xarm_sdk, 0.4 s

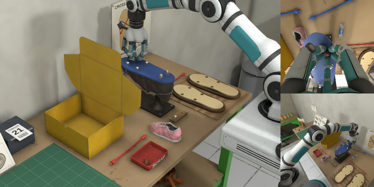R 758 -61 1009, 0 0 -100, -85 -53 0, 22, tips 0 -19 146, 18 -5 147, 11 15 146, -11 16 147, -18 -6 147. Base. Camera -311 1224 1906, 52 -65 -55, -77 -64 3
arm.set_servo_cartesian([757.7, -60.6, 1009.1, 179.8, 0.0, -58.0])
arm.set_gripper_position(118)
arm.move_thumb(0.0, -19.3, 146.4)
arm.move_index(17.9, -5.4, 147.0)
arm.move_middle(11.0, 14.7, 146.1)
arm.move_ring(-11.2, 15.7, 146.6)
arm.move_little(-17.8, -5.8, 146.9)
base.move(0.0, 0.0, 0.0)

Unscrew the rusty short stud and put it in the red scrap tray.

arm.set_servo_cartesian([757.9, -60.2, 1008.3, 179.8, 0.0, -57.7])
arm.set_gripper_position(73)
arm.move_thumb(0.0, -14.3, 146.4)
arm.move_index(11.7, -4.4, 147.0)
arm.move_middle(8.0, 11.7, 147.1)
arm.move_ring(-8.2, 11.6, 146.6)
arm.move_little(-12.8, -3.8, 146.9)
